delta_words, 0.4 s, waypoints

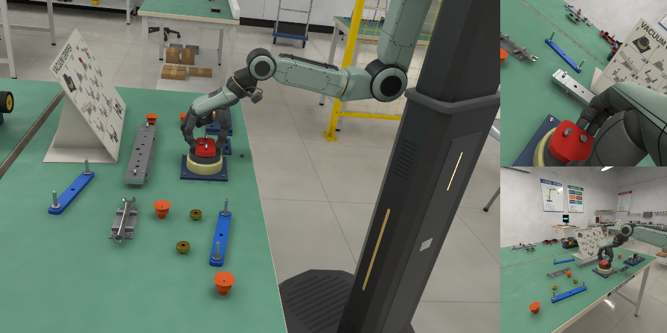R -62 547 1102, -2 100 -1, -100 -2 -8, 49, tips 19 21 149, 31 88 150, 8 89 149, -14 52 67. Base. Camera 1432, 6 48 87, 99 -11 0

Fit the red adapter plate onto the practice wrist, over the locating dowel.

R down 5 tipaway 0 open 3t500498500i500502500m500502500r500500500 B500500500
